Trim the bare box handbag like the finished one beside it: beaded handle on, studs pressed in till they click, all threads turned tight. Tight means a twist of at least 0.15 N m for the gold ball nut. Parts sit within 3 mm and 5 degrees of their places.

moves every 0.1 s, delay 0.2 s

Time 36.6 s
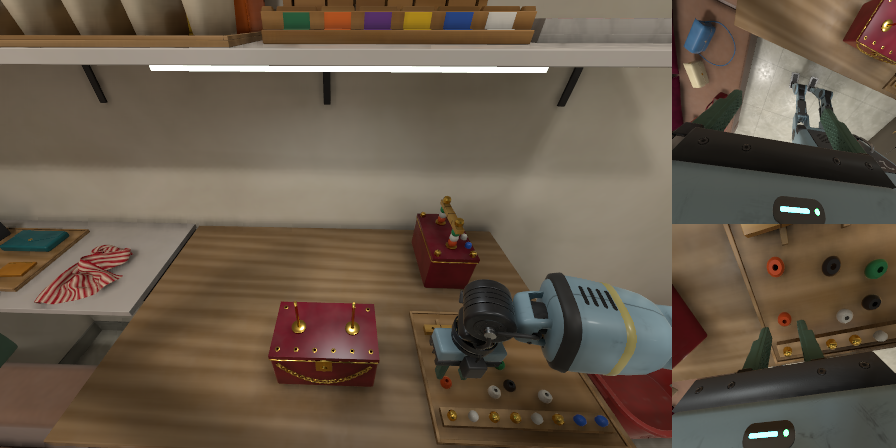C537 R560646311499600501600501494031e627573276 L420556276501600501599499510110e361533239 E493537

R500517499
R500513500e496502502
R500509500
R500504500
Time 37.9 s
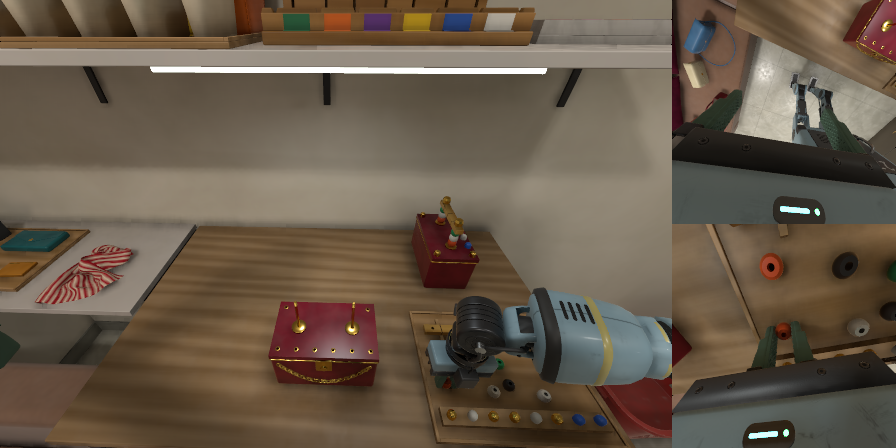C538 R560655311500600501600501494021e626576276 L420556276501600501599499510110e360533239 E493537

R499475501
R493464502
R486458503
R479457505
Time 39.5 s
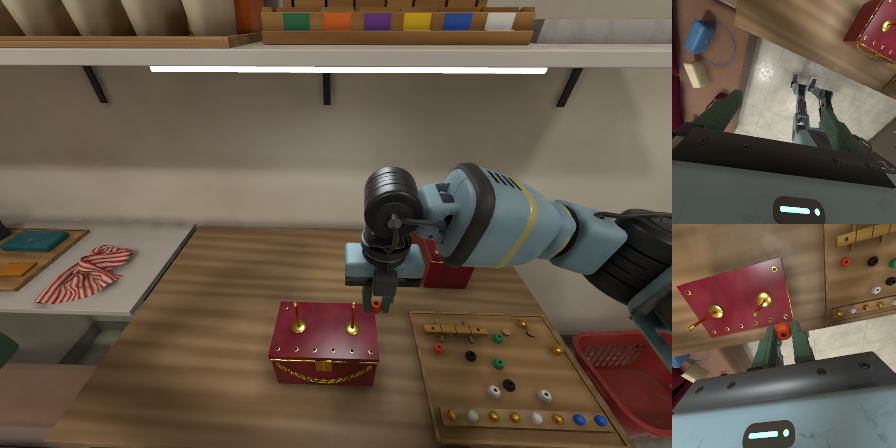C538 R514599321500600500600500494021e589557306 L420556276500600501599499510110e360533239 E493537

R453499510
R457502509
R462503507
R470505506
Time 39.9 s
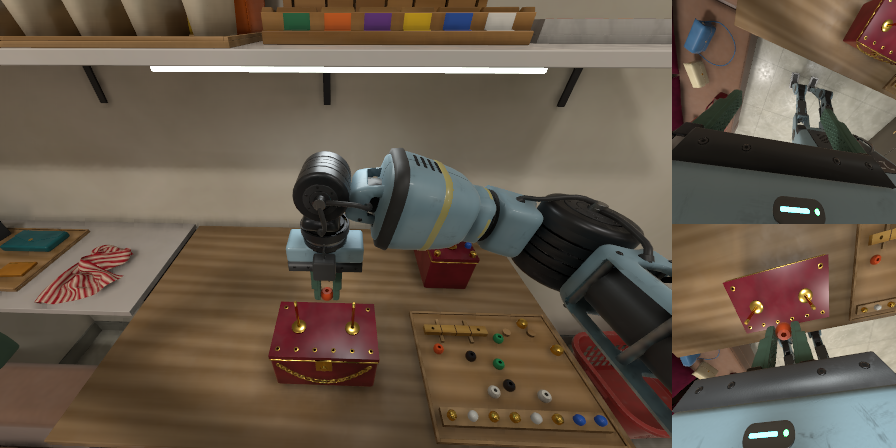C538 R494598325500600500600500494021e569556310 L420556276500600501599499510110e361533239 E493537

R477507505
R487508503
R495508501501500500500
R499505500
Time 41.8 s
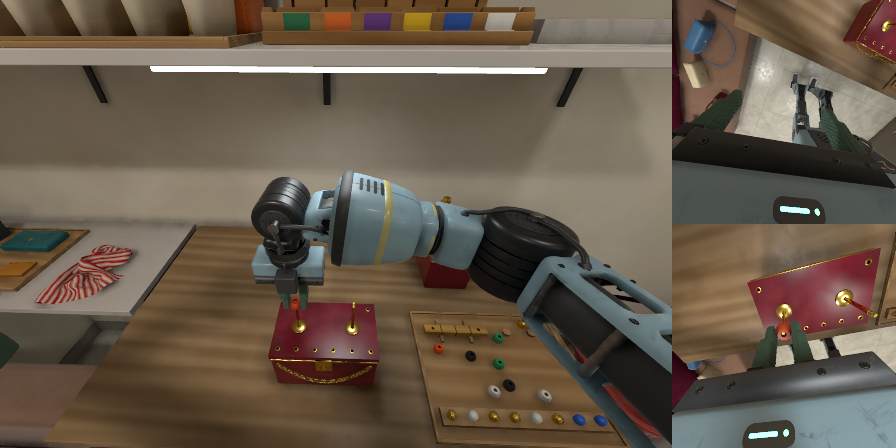C538 R483610327499600501600501494021e559561309 L420556276501600501599499510110e360533239 E493537

R501524499
R501520500
R501516500
R500512500
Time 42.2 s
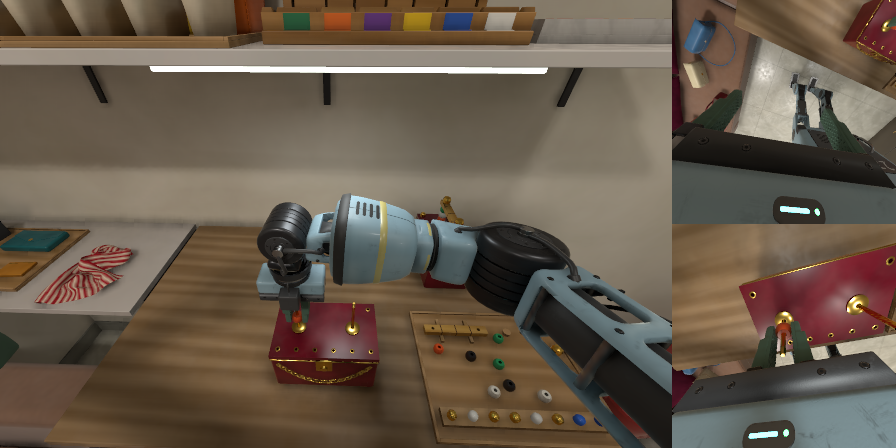C538 R483620327499600501600501494021e559566308 L420556276501600501599499510110e361533239 E493537

R500508500
hold
hold
R500500500500500500510
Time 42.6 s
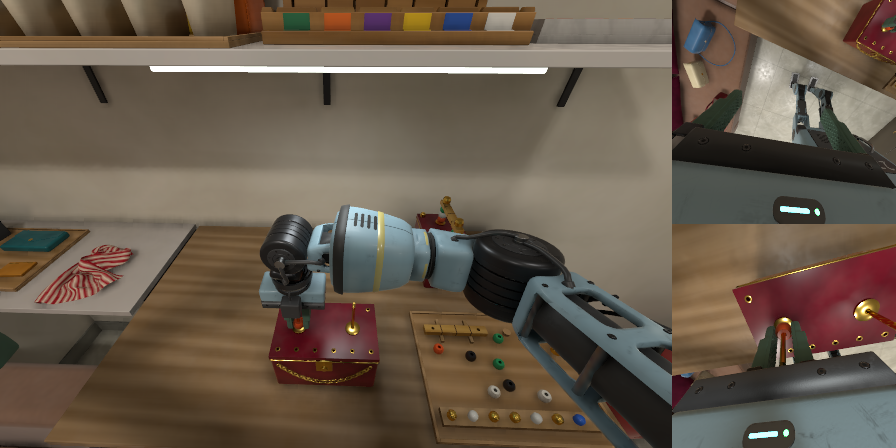C538 R483624327499600501600501494021e559568308 L420556276501600501599499510110e360533239 E493537

R500500500500500500509
hold
hold
R500498500
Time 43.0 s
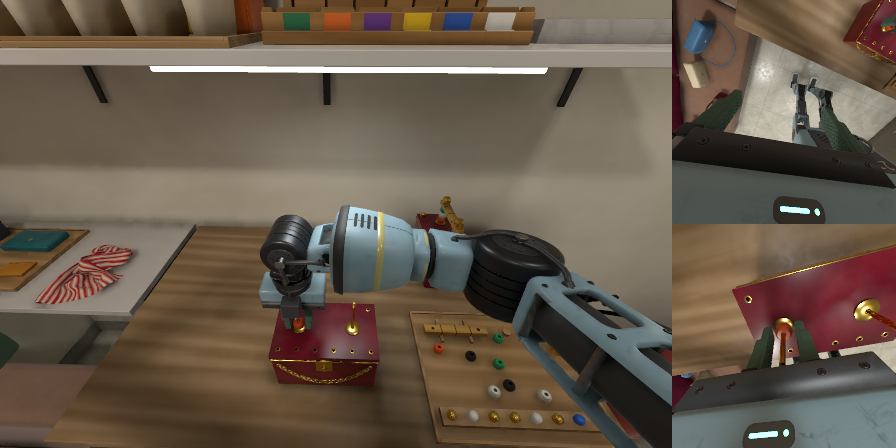C538 R483624327499600501600501494030e559568308 L420556276501600501599499510110e360533239 E493537

R500487500
R500473500
R500463500
R501459501
R506462501
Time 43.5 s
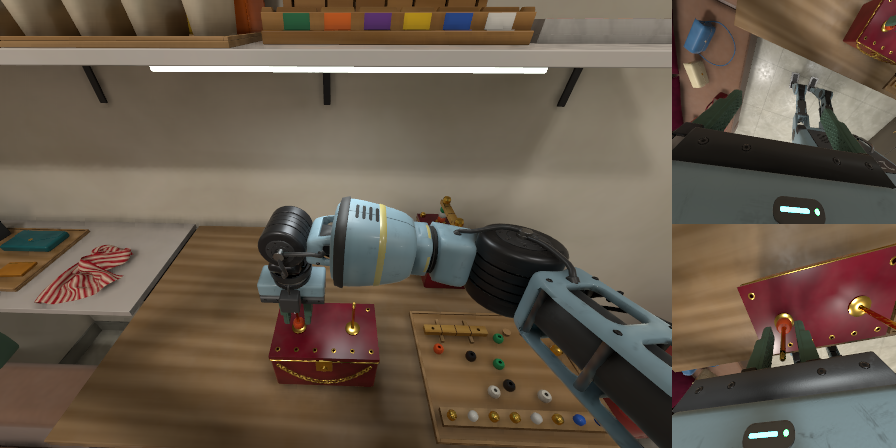C538 R483616327499600501600501494030e559563309 L420556276501600501599499510110e360533239 E493537

R513469501
R526478501
R538485502
R548492502
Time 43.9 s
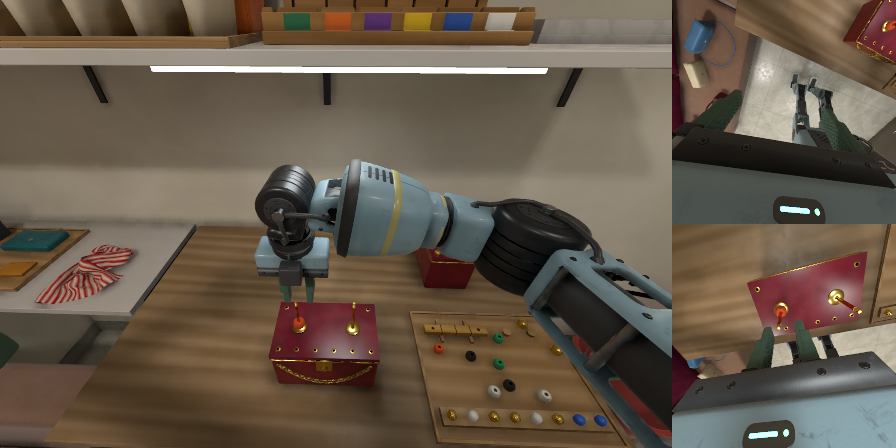C538 R488600327499600501600501495030e565556310 L420556276501600501599499510110e361533239 E493537

R552497502499500500500
R552504502
R551510502499500499500
R549517502
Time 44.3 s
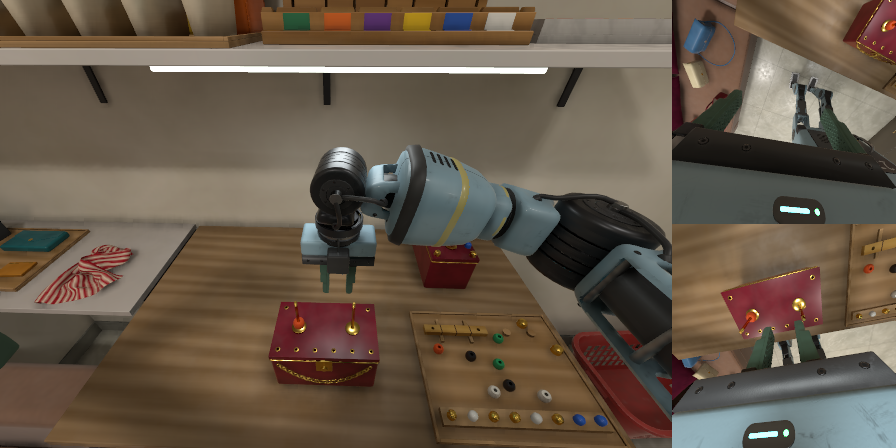C538 R509597328499600501600502494030e586556307 L420556276501600501599499510110e360533239 E493537

R547523502
R543530502
R539534502
R536538501
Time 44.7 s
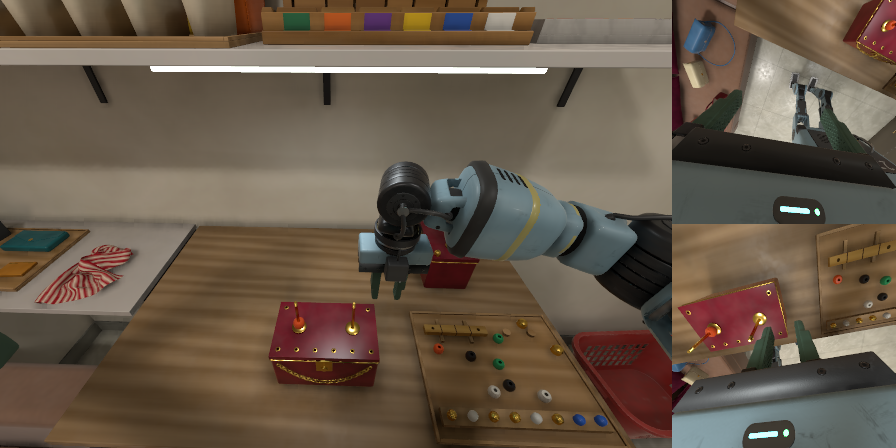C538 R530606329499600500600501494030e604561299 L420556276501600501599499510110e360533239 E493537

R535539501
R535540501
R534539501
R530536501
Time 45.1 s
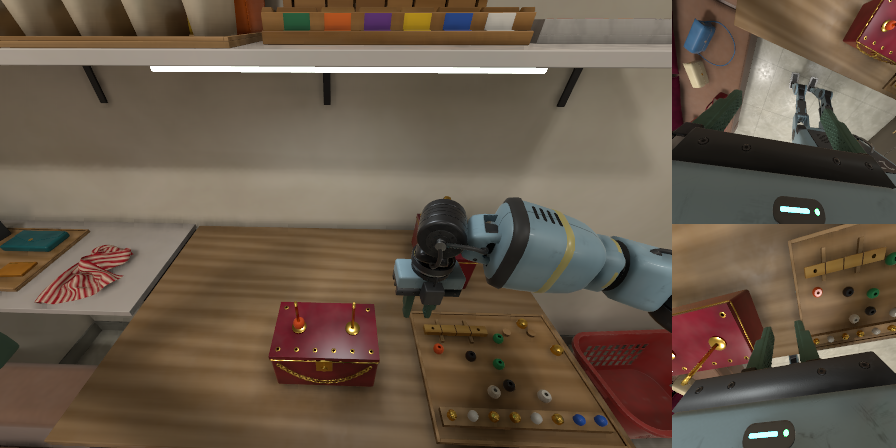C538 R547623329499600500600501494030e616567290 L420556276501600501599499510110e360533239 E493537

R526532501
R520527501
R515522501e505502494
R508516500
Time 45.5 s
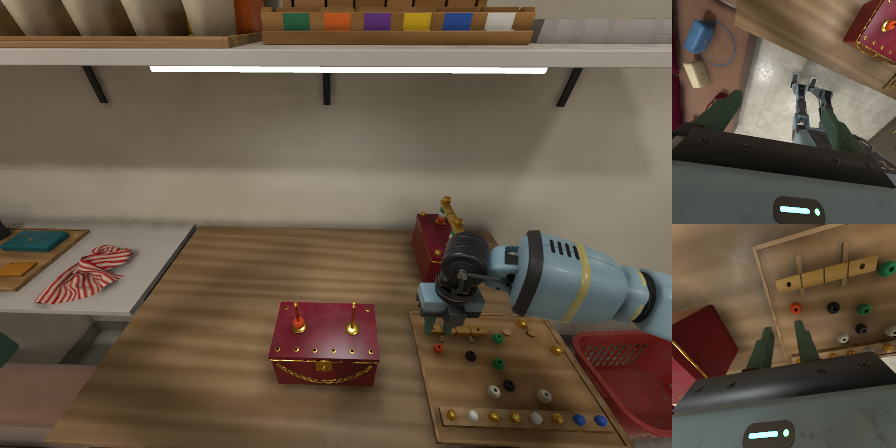C538 R559638329500600500600500494030e621571283 L420556276501600501599499510110e360533239 E493537

R503510501
R501506499
R500502500
hold
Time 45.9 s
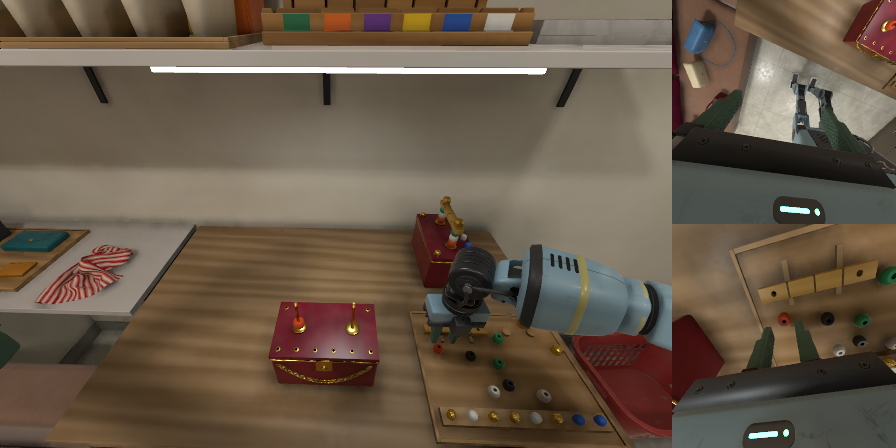C538 R562645330499600500600501494030e622572282 L420556276501600501599499510110e360533239 E493537

hold
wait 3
R500508499
R500516499
R500519499
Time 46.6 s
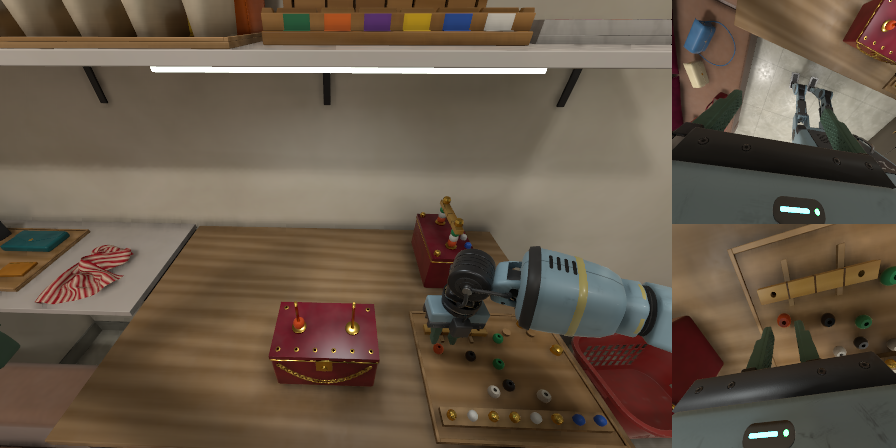C538 R562645330499600500600501494030e622573282 L420556276501600501599499510110e360533239 E493537

R500516500
R500513499
R500509500
R500504500
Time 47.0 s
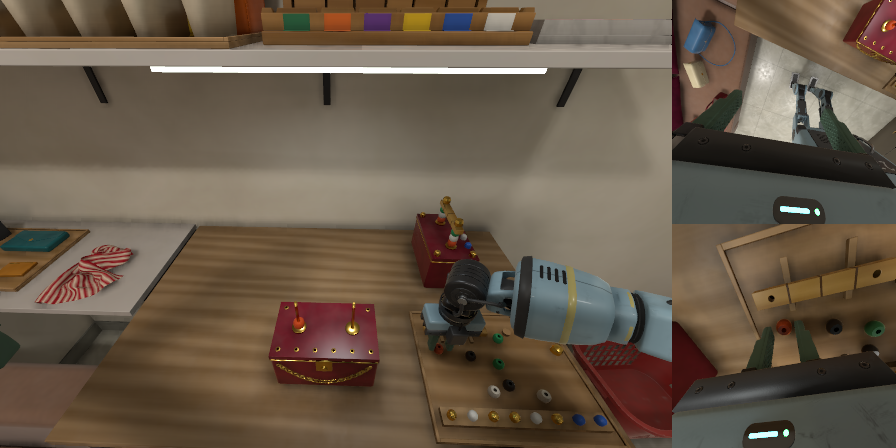C538 R562653329500600500600500494030e620576282 L420556276501600501599499510110e360533239 E493537

hold
hold
R500500500500500499470
hold
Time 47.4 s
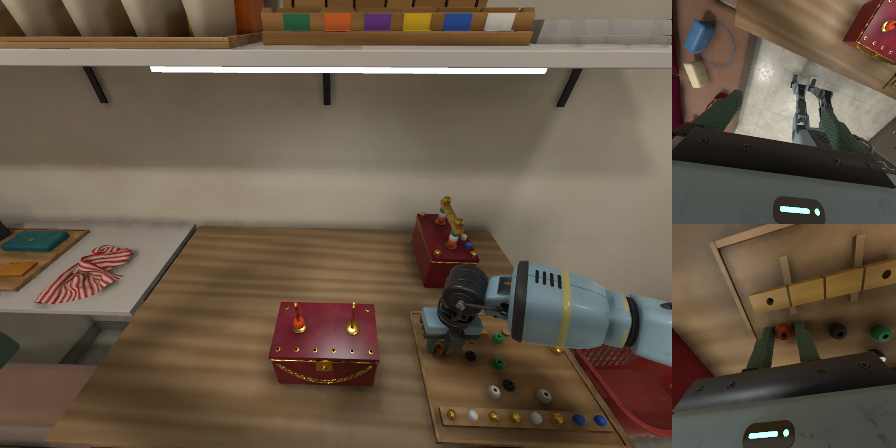C538 R562655329500600500600501494030e620576282 L420556276501600501599499510110e360533239 E493537

hold
hold
R500493500
R499480500
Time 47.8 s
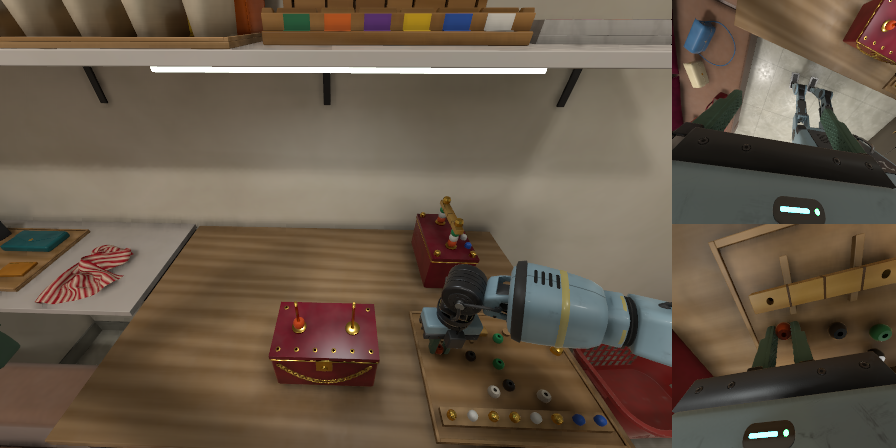C538 R562655329500600500600500494020e620576283 L420556276501600501599499510110e360533239 E493537

R494467500
R485461499
R476458499
R469459498
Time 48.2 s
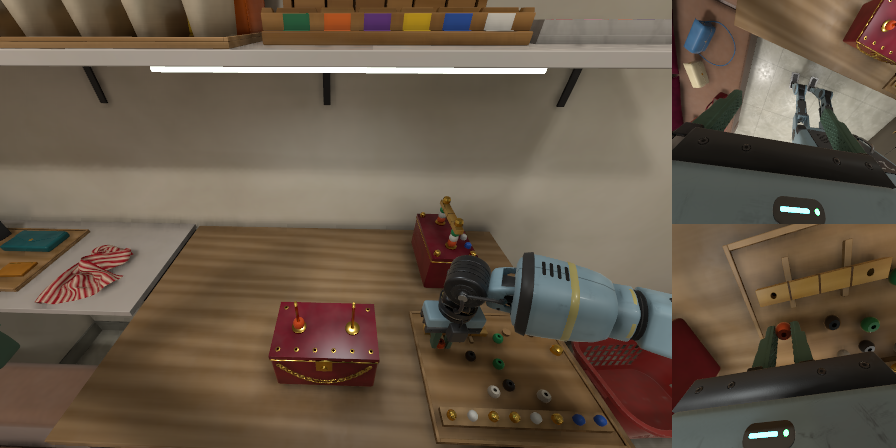C538 R560644329500600501600500494020e620572284 L420556276501600501599499510110e360533239 E493537

R465459498
R464461498
R463461498500500501500e477485521
R463461497
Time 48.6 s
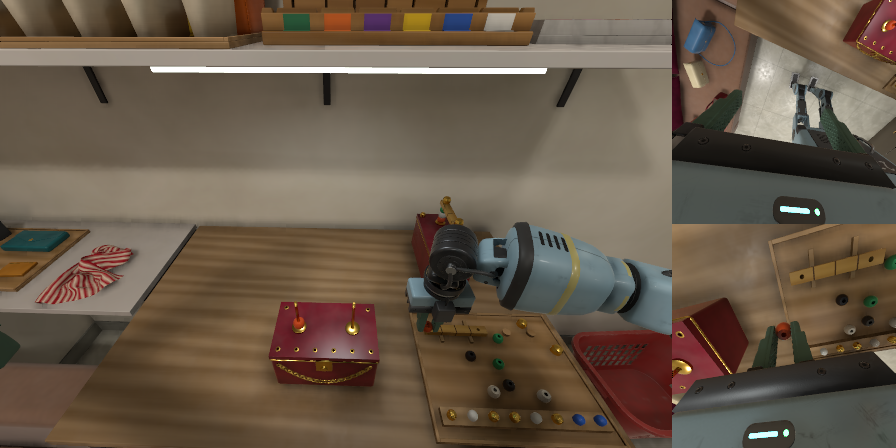C538 R547626328500600500600500494020e613567292 L420556276501600501599499510110e360533239 E493537

R463462497
R462463498
R462467498
R463473498
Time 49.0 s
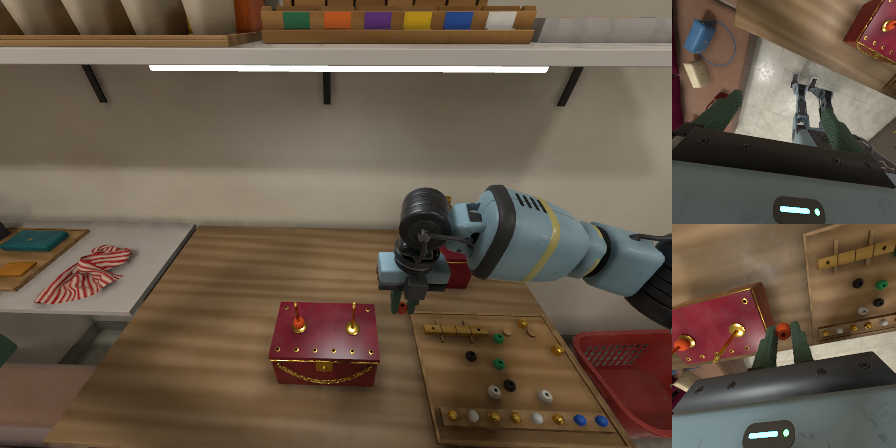C538 R530608327500600501600500494020e601560301 L420556276500600501599499510110e360533239 E493537

R467484498
R472497498
R480506499
R490509499
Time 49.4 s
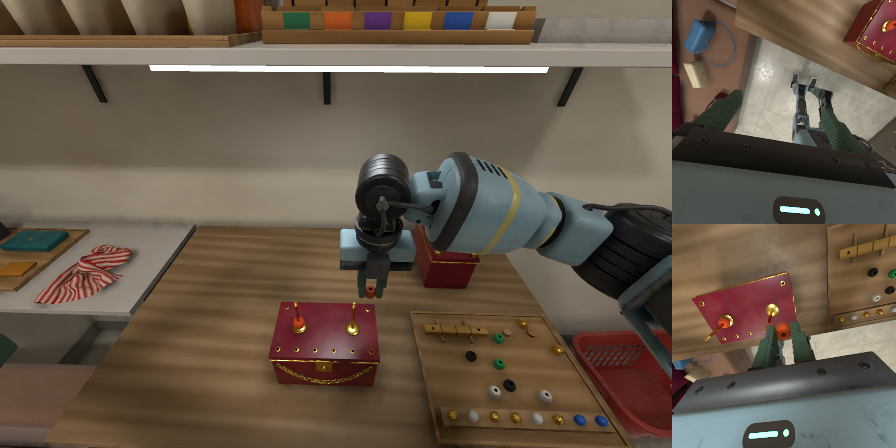C538 R515598326500600500600500494020e587557306 L420556276501600501599499510110e361533239 E493537

R498508499
R500504500
hold
hold
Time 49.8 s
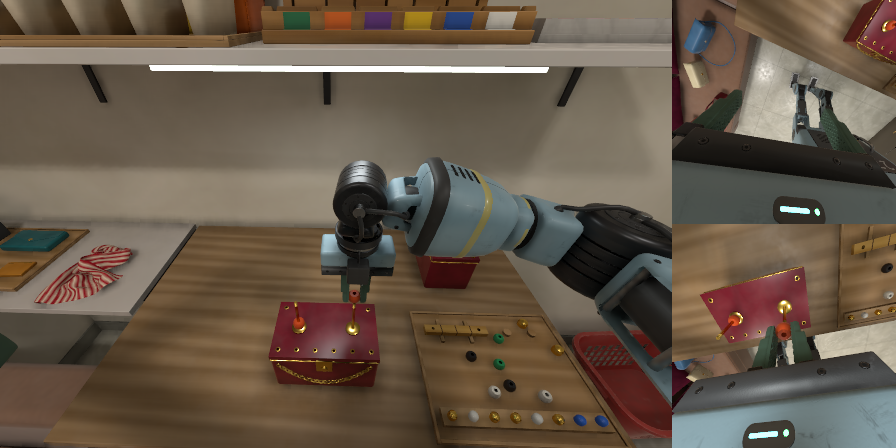C538 R511602326500600500600500494020e585558307 L420556276501600501599499510110e360533239 E493537

hold
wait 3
R500502499
R501504499
R501506500
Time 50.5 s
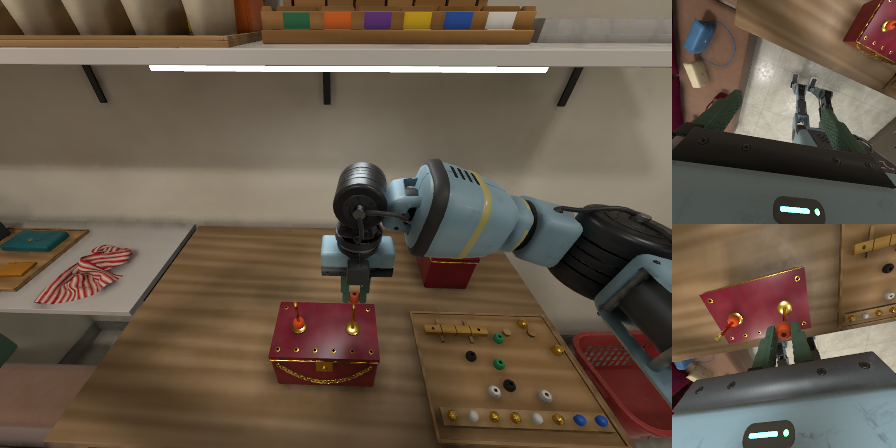C538 R511602326499600500600501494020e585558307 L420556276501600501599499510110e360533239 E493537

R500508500
R500511500
R500514499
R500519499
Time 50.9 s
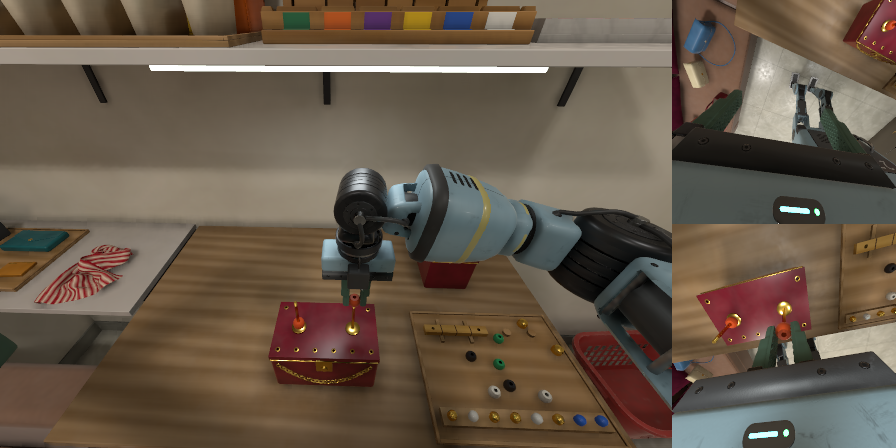C538 R511605326499600500600501494020e586560306 L420556276501600501599499510110e360533239 E493537

R500523500
R500524500
R500524500
R501520500
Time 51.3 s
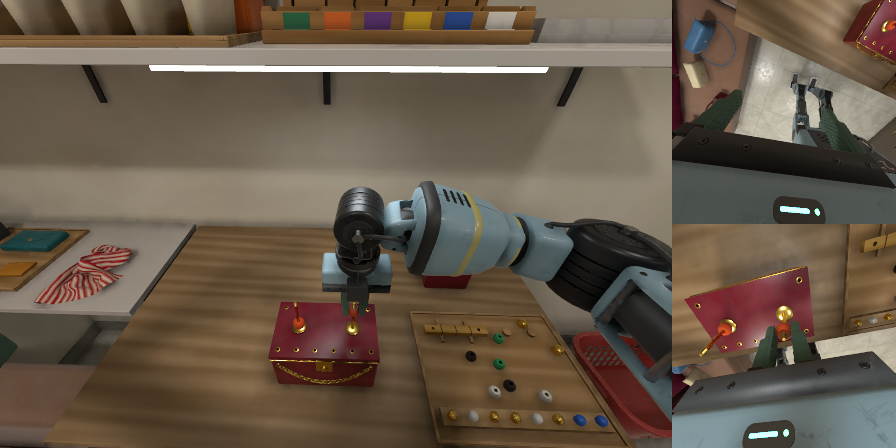C538 R511614326500600500600500494020e586565306 L420556276501600501599499510110e360533239 E493537

R500516499
R500511500
R500508500
R500504499
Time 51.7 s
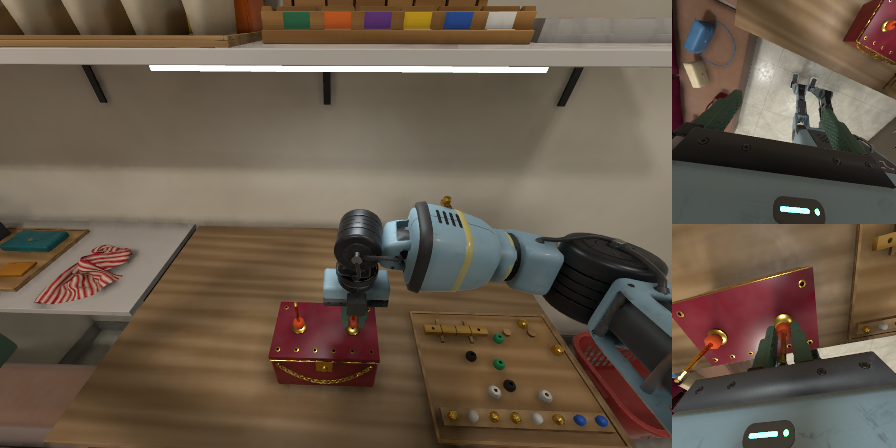C538 R511622326500600500600501494020e586569305 L420556276501600501599499510110e360533239 E493537

hold
hold
R500500500500500500510
hold
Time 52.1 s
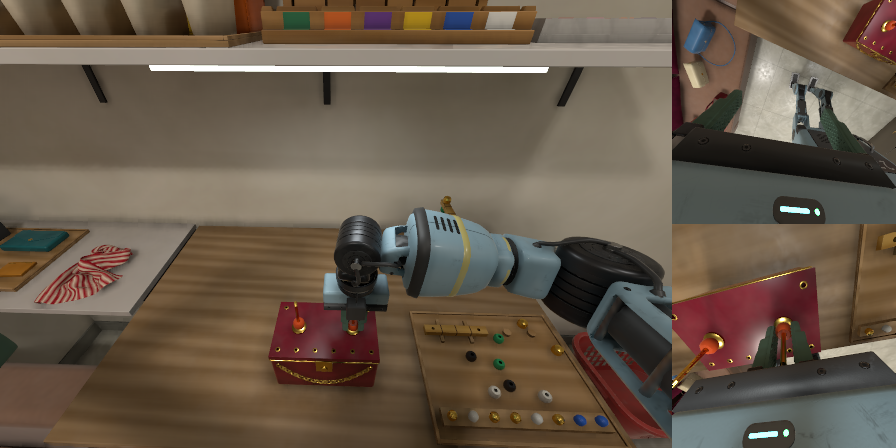C538 R511623326500600500600500494020e586569305 L420556276501600501599499510110e360533239 E493537

hold
hold
R500492500
R500479500
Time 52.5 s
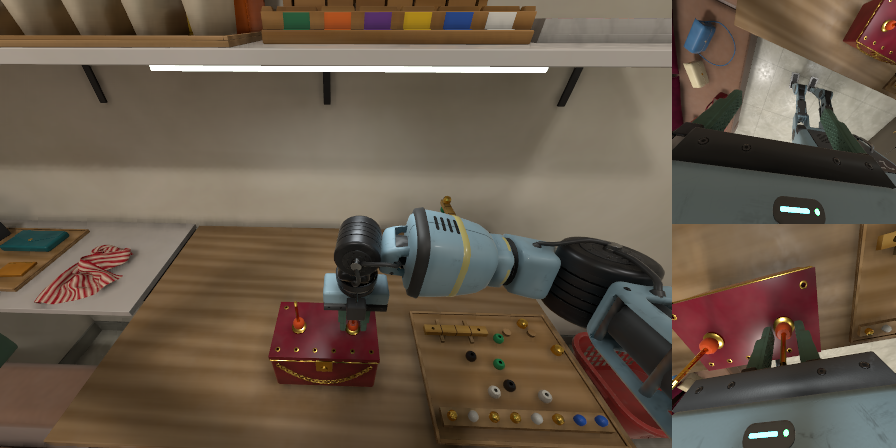C538 R511623326500600500600500494030e586569305 L420556276501600501599499510110e360533239 E493537

R500468500
R500462501
R503462500
R508468498
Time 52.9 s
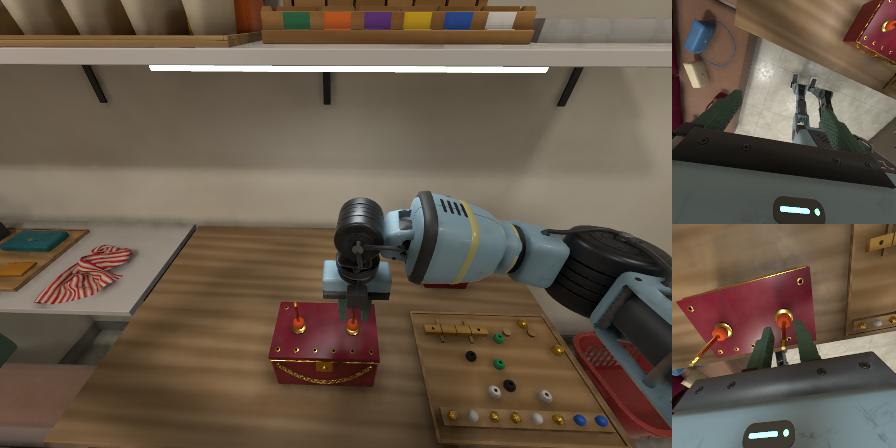C537 R511611326499600501600501494030e586563306 L420556276501600501599499510110e360533239 E493537

R519478496
R532486494
R543494491
R549501489
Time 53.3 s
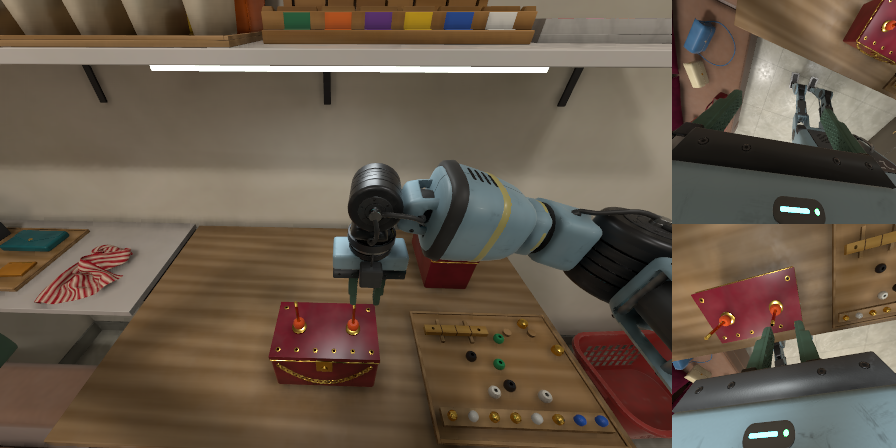C538 R519600324499600501600501494030e594558304 L420556276501600501599499510110e361533239 E493537

R551508489
R550513489e545501471
R548518489
R547522490
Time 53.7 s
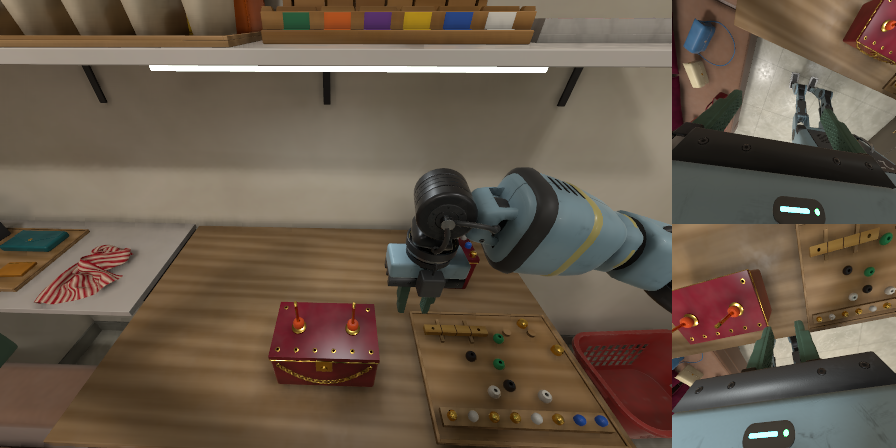C538 R541603319499600501600501494030e614559293 L420556276501600501599499510110e360533239 E493537

R546525490
R546525490
R546526490
R545526489
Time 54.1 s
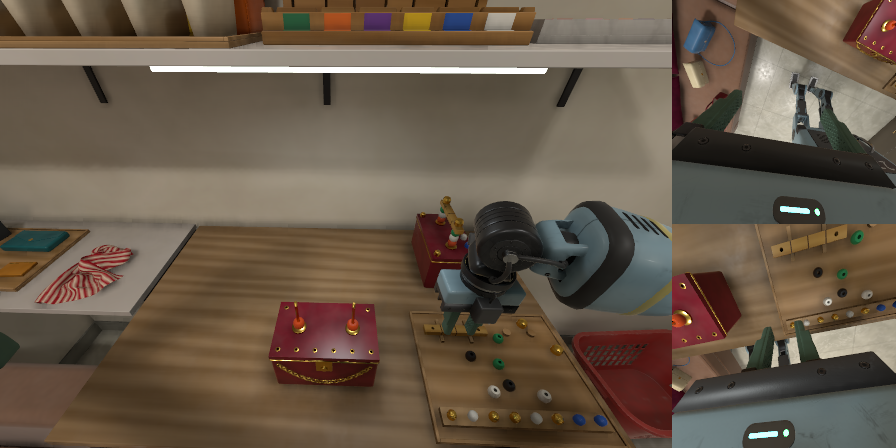C538 R562614314500600501600501494030e630561276 L420556276501600501599499510110e360533239 E493537

R545526490
R545526490
R546526490
R546526490
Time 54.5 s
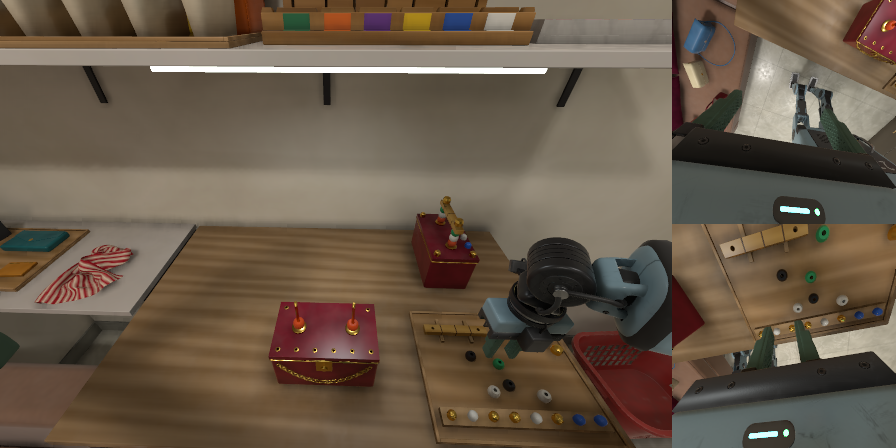C538 R582626309500600501600500494030e640560259 L420556276501600501599499510110e360533239 E493537

R542525491
R538523492
R532521493
R525518495
